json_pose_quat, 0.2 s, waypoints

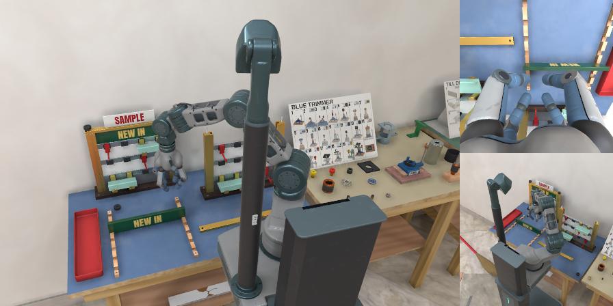R 461 294 196, 1 -1 -100, 67 74 0, 39, tips 0 -29 157, 28 0 158, 0 29 158, -28 0 158. Base. Camera -700 415 1096, 80 -24 -55, -28 -96 2
{"arm": {"position": [0.461, 0.294, 0.196], "rotation": [0.007, 0.359, 0.933, -0.001], "gripper": 0.039, "thumb": [0.000, -0.029, 0.157], "index": [0.028, 0.000, 0.158], "middle": [0.000, 0.029, 0.158], "ring": [-0.028, 0.000, 0.158]}, "base": [0.000, 0.000, 0.000]}

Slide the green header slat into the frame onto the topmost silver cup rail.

{"arm": {"position": [0.459, 0.341, 0.155], "rotation": [0.004, 0.360, 0.933, 0.001], "thumb": [0.000, -0.028, 0.157], "middle": [0.000, 0.028, 0.158]}}
